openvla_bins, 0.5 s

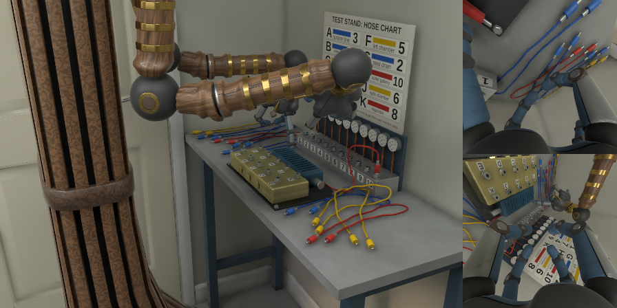R 233 -126 1244, -2 16 99, 55 -82 15, 52, tips 0 -35 179, 36 0 179, 0 36 179, -36 0 179. L 145 -108 1737, -20 64 74, -90 19 -40, 17, tips 0 18 162, 143 1 159, 0 -19 163, -146 0 157. Camera 1485, -3 -93 -38

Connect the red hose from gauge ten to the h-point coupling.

128 128 128 128 128 128 68 128 128 128 128 128 128 128 128 128 128 128 128 150 143 103 80 148 96 23 128 128 128 130 128 126 128 128 128 128 128 128
